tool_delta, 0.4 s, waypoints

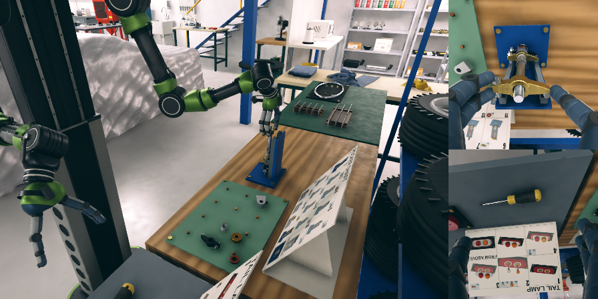R -354 502 464, 50 82 -29, 50 0 86, 126, tips 0 -75 146, 12 74 147, -12 74 147. L 194 474 1013, 8 100 -6, 59 0 81, 67, tips 0 42 145, 12 -43 147, -12 -42 146. Base. Camera 1581, 0 49 87, 100 -1 0

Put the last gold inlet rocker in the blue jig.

R500500500t500500500i500500500m500500500 L505500554500500500485t500491499i500508499m500508499 B500500500
